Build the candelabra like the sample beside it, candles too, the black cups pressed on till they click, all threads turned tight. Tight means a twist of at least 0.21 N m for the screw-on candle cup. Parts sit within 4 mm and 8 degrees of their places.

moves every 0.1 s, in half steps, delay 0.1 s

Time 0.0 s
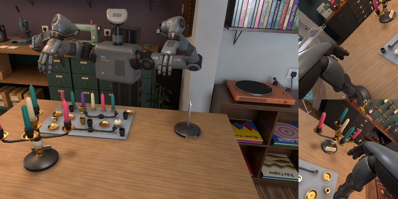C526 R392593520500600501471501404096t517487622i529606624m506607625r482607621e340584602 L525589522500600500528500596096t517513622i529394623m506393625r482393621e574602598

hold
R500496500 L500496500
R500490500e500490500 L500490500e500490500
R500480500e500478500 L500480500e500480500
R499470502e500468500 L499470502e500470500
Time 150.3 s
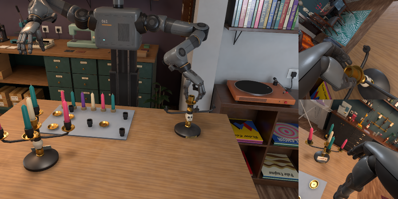C526 R368574526512598484483486402096t517487622i529606623m506607625r482607621e333520642 L562622513500600499404500529036t516480624i526428625m506428624r487460567e577561602

hold
hold
L501500503502500501500
L500500500
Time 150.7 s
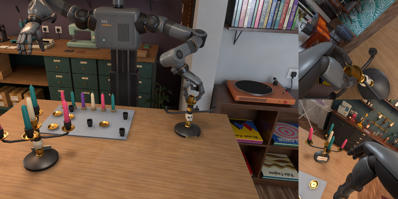C526 R368574526512598484483486402096t517487622i529606623m506607625r482607621e333520642 L561622512500600500400500509034t517479624i526428625m506428624r487460567e575567597

hold
Li499506500m500505500
L500498500
Li499506500m500505500
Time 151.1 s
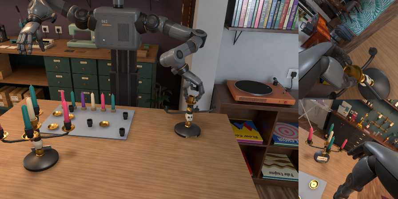C526 R368574526512598484483486402096t517487622i529606623m506607625r482607621e333520642 L561622512500600500400500509033t517479624i526429625m506429624r487460567e575567597

L502498501i499506500m500505500
Li499506500m500505500
Li500501499m500505500
L498502499500518500500t500494499i500504498m500502499
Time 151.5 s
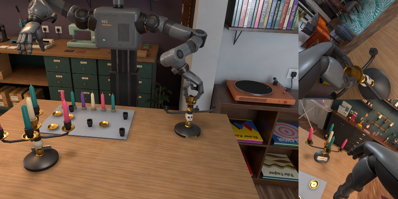C526 R368574526512598484483486402096t517487622i529606623m506607625r482607621e333520642 L561621512500600500400500509026t517479624i525436625m506436625r487460567e575567597

L498502499498554499500t501480496i499511497m500507497r500500498
L497500501497582501500t502472492i499515496m500511495r500500497e530426559
L499500502499592502500t503472491m500512495r500500497
L499500502500586500500t503469490i499517494m500513494r500500497
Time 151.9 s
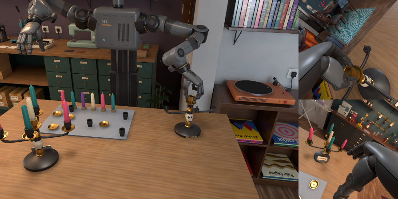C526 R368574526512598484483486402096t517487622i529606623m506607625r482607621e333520642 L561622512500600500413500550023t517476623i525437625m506437624r487460564e580554607

L499500502498566499500t503467488i498519493m500515493r500500497
L499502502500550500500t503466487i498520492m500516492r500500497
L499500502500546500500r500500497
L499500502499544502500r500500497
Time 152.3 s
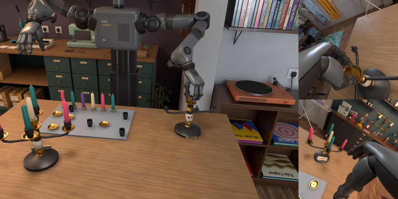C526 R368574526512598484483486402096t517487622i529606623m506607625r482607621e333520642 L561622512501600500443500582022t518476623i525437625m506437624r487460561e580543612

L501502503499544502500
L501502503500544500500
L501500503500544500500t503466487r500499499
L501500503500544500500
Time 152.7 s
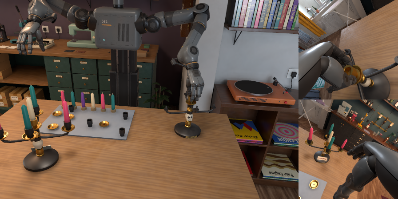C526 R368574526512598484483486402096t517487622i529606623m506607625r482607621e333520642 L560622512500600500473500596022t518476623i525437625m506437624r487460558e578533614

L501502503500546500500
L501502503500546500500r500499499
L501502503502544501500
L503502503502544501500
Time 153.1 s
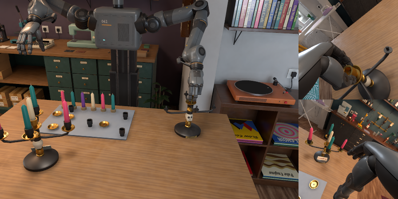C526 R368574526512598484483486402096t517487622i529606623m506607625r482607621e333520642 L560622512500600500506500600022t518475623i525437625m506437624r487458557e577529614

L503502503500544500500
L501502503500546500500t502470489i499518493m500514493r500499499
L501500503500546500500t502466487i498520492m500516492
L501500503500546500500
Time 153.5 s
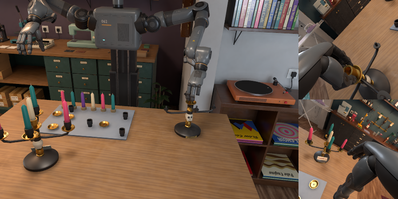C526 R368574526512598484483486402096t517487622i529606623m506607625r482607621e333520642 L560622513500600500542500591022t518475623i525437625m506437624r486457556e578534613

L501500503500548500500
L501498503500548500500
L501498503500546500500
L501498503500546500500e501544479
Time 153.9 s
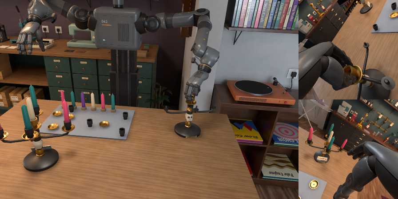C526 R368574526512598484483486402096t517487622i529606623m506607625r482607621e333520642 L560622513500600500570500572022t518475623i525437625m506437624r486457556e580544611

L502498501498546499500
L502498501498546499500
L504498501499546497500
L504498501501540498500
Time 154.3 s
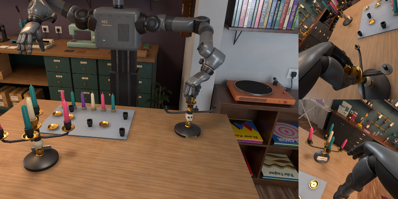C526 R368574526512598484483486402096t517487622i529606623m506607625r482607621e333520642 L560622513499600500587501549022t518475623i525437625m506437624r486457556e579551607

L502498501500528500500
L502498501500518500500
L502498501498516499500
L504498501498516499500
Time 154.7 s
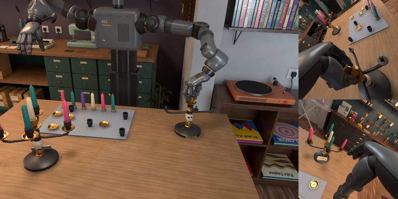C526 R368574526512598484483486402096t517487622i529606623m506607625r482607621e333520642 L560622513500600500596500527022t519475623i525437625m506437624r486457556e578557602

L504498501500516500500
L502498501501514498500
Lt500467488
L502498501500502500500
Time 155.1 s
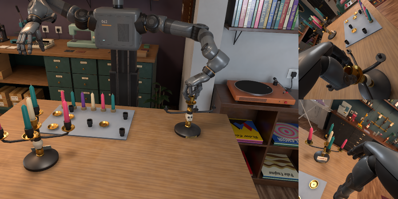C526 R368574526512598484483486402096t517487622i529606623m506607625r482607621e333520642 L560622513500600500598500518022t519475623i525436625m506437624r486457556e577559600

hold
hold
L502498501500488500500t499467487
L502498501500476500500
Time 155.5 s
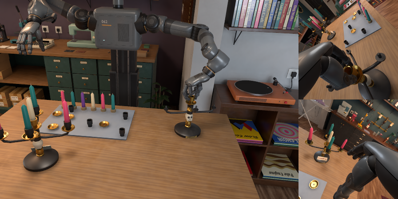C526 R368574526512598484483486402096t517487622i529606623m506607625r482607621e333520642 L560622513500600500598500519022t519475623i525436625m506437624r486457556e577558600

L502498501500472500500
L502498501500472500500
L503498499500476500500
L503498499500480500500
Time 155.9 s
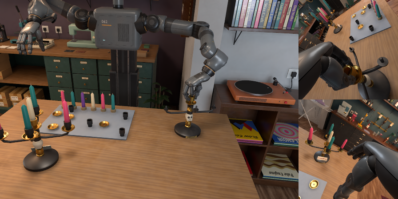C526 R368574526512598484483486402096t517487622i529606623m506607625r482607621e333520642 L560622513500600500593500536022t515475623i525437625m506436624r486457556e579555604

L501498498500482500500
L501498496500484500500
L503498497498484499500
L503498497498484499500t507467488m500518492
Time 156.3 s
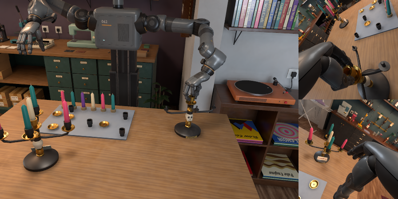C526 R368574526512598484483486402096t517487622i529606623m506607625r482607621e333520642 L560622513499600500588500548022t512475623i525438625m506436624r486457556e580551607

L501498496501484498500
L501498496501484498500
L503498497500482500500t509467488
L503498499500484500500
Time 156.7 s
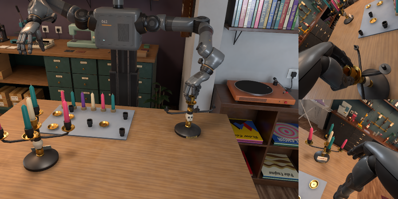C526 R368574526512598484483486402096t517487622i529606623m506607625r482607621e333520642 L560622513500600500583500556022t512475623i525438625m506435624r486457556e580549608

L503498499500488500500t510467488
L503498499500490500500
L501498498500492500500
L501498498498494499500t510466488
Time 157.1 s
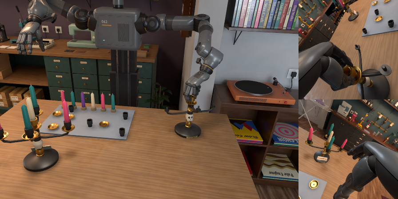C526 R368574526512598484483486402096t517487622i529606623m506607625r482607621e333520642 L560622513500600500578500563022t513475623i525438625m506436624r486457556e580547610

L500498500500494500500
L500498500500492500500
Lt510466487
L502498501500494500500
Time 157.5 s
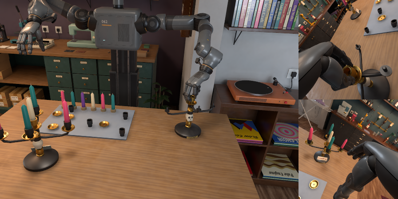C526 R368574526512598484483486402096t517487622i529606623m506607625r482607621e333520642 L560622513500600500575500566022t514476623i525438625m506436624r486457556e580545610

L502498501500492500500
hold
L499498502500494500500
L499498502500494500500t510466487
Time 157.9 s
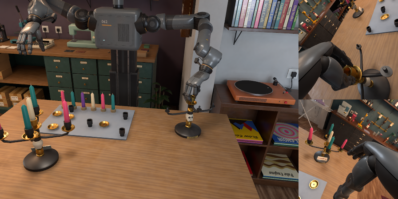C526 R368574526512598484483486402096t517487622i529606623m506607625r482607621e333520642 L561622513500600500573500569022t515476623i525438625m506436624r486457556e580544611

hold
hold
L499500502500512500500t507473491i499514495m500513494
L499500502500524500500t502490498i500505498m500504498e500524487
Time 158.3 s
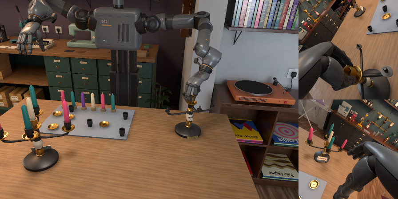C526 R368574526512598484483486402096t517487622i529606623m506607625r482607621e333520642 L561622513500600500571500570022t516476623i525438625m506437624r486457556e580543611

L499500502500524500500t499500500i500499500m500499500
L499498502500516500500t498501500m500498500
L499496502500510500500t498502500i500499500m500498500
L500496500500506500500t499502500i500499500m500498500
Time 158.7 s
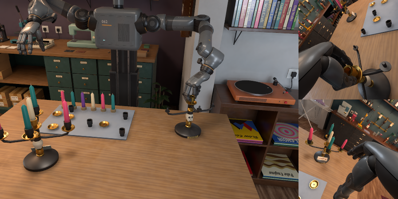C526 R368574526512598484483486402096t517487622i529606623m506607625r482607621e333520642 L561622513500600500581500559026t517478624i525435625m506435624r486457556e580548609

Lt500504500i501494500m500495500r500501502
Lt500504500i501492500m500493500r500501505
Lt500501500m500495500r500501506
Lt500499500r500501505
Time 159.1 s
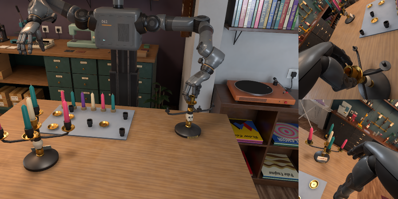C526 R368574526512598484483486402096t517487622i529606623m506607625r482607621e333520642 L561621513500600500583500556035t516481624i526430625m506429625r487458558e580548608

Lt501497500i500501500m500501500r500501505
Lm500501500r500501504
L499502502t500498500r500501503
hold
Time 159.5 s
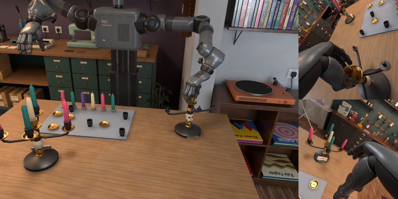C526 R368574526512598484483486402096t517487622i529606623m506607625r482607621e333520642 L561621513500600500583500556035t517480624i526428625m506428624r487459565e580548608

L500500500500496500500t500499500r500500501
L501500498500466500500
L503502499501432498500
L502502501501424498500
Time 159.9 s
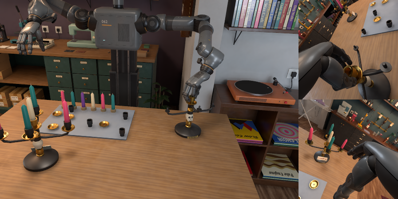C526 R369574526511598484483486402096t517487622i529606623m506607625r482607621e333520642 L561622512500600500571500570034t517479624i526429625m506428624r487460567e579541611

L499500502500436500500
L500500500499448502500
L501500496500452500500
L501500498500452500500
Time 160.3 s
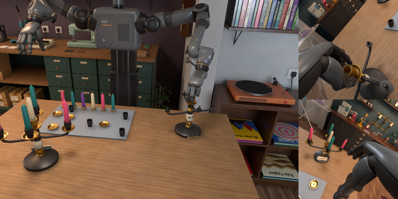C526 R368574526512598484483486402096t517487622i529606623m506607625r482607621e333520642 L561622513500600500533499594033t517478624i526429625m506428624r487460567e578531613

L498500499500450500500
L498500499500448500500
L501498498497448501500
L501498498497450501500
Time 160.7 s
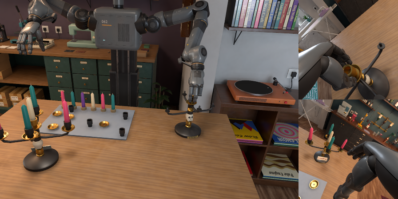C526 R368574526512598484483486402096t517487622i529606623m506607625r482607621e333520642 L561622513500600501497499600033t517478624i526429625m506428624r487460567e577530614

L501498498498464499500
hold
L501500498
hold
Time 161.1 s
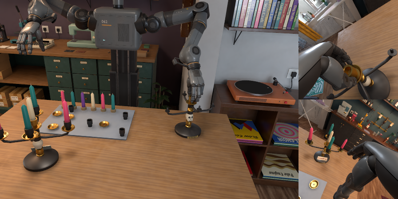C526 R368574526512598484483486402096t517487622i529606623m506607625r482607621e333520642 L561622512500600500477500597033t517478624i526429625m506428624r487460567e578531614

Lt500498500i500503500m500501500
Lt500495500i499506500m500505500
L500498500t500495500i499507500
Lt500500499i499507500m500505500
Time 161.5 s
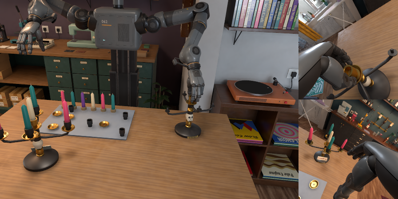C526 R368574526512598484483486402096t517487622i529606623m506607625r482607621e333520642 L561622512500600500477500597030t517478624i525432625m506430625r487460567e578532614

Li500502499m500505500
Lm500505500
Lm500505500
L499500502500516500500t501489498i499508498m500504498r500500499
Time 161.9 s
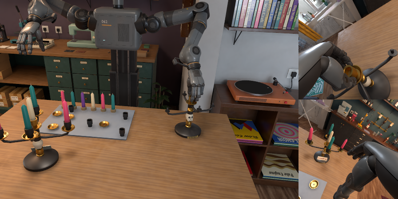C526 R368574526512598484483486402096t517487622i529606623m506607625r482607621e333520642 L561622512500600500477500597027t517479623i525435625m506436625r487460567e578532614

L499502502500534500500t502477495i499513497m500508496r500500497
L499502502500544500500t502474493i499514496m500510495
L499500502500546500500t502474492i499515495m500511495r500500497
L499502502500548500500t500471490i499518494m500512494r500500497
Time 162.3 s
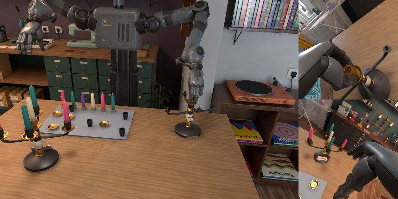C526 R368574526512598484483486402096t517487622i529606623m506607625r482607621e333520642 L561622512500600500497500600023t519476623i525436625m506437624r487460564e577530614

L497502501500548500500t499469489i498520493m500514494r500500497
L497500501500538500500t497467487i498521492m500514493r500500497
L495500502500528500500r500500497
L497500503500520500500t497467487
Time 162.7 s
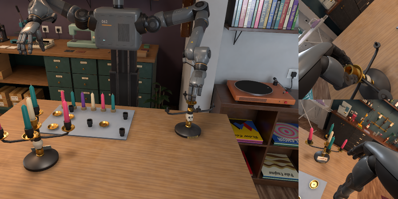C526 R368574526512598484483486402096t517487622i529606623m506607625r482607621e333520642 L561622512500600500528500596022t521475623i525435625m506438624r487460561e577531613

L497500501500518500500t497468488r500499498
L497500501501518498500
L497500501501518498500
L497500501500518500500r500499499
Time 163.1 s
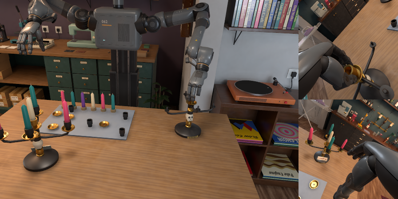C526 R368574526512598484483486402096t517487622i529606623m506607625r482607621e333520642 L561622512500600500541500591022t520475623i525436625m506437624r487459558e578533613

L497500501500518500500
L497500501500518500500
L497500501500518500500t497467488r500499499
L497500501500516500500
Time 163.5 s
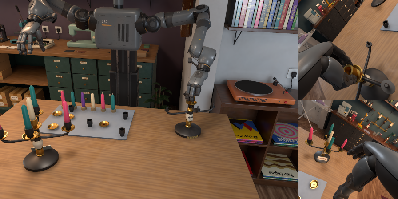C526 R369574526512598484483486402096t517487622i529606623m506607625r482607621e333520642 L561622512500600500550500586022t519475623i525436625m506437624r487458557e579535612

L497500501500516500500
L497500501500518500500
L500500500500494500500
Lt497467487
